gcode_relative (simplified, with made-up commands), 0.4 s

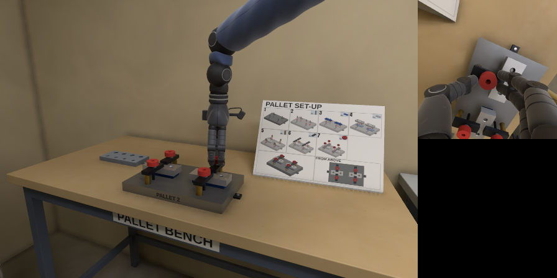R 609 -490 963, 0 1 -100, -100 -3 0, 39, tips 0 -32 176, 15 30 178, -15 30 178. Base. Camera -187 -543 1239, 96 10 -26, 10 -99 1

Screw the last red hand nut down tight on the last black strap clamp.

G91 G1 X-0.8 Y2.1 Z0.6 A-0.1 B-0.3 C41.8 S39.1
